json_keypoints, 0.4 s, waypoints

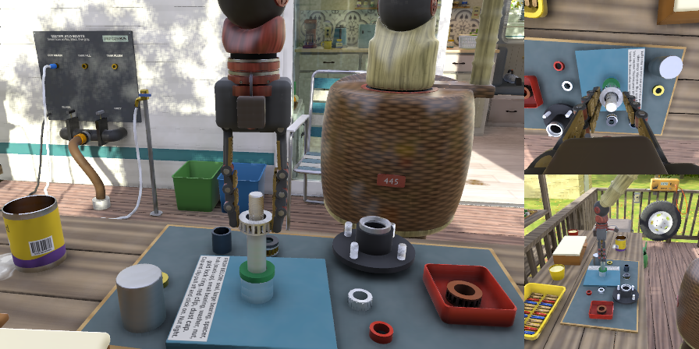R 635 -184 158, 0 0 -100, 21 -98 0, 45. Camera 1137 -26 400, -90 -27 -34, -28 96 -1
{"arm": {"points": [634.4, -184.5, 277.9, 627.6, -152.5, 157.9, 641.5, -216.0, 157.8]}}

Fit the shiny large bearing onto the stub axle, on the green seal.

{"arm": {"points": [634.2, -184.2, 224.3, 628.5, -157.0, 104.3, 640.4, -210.9, 104.2]}}
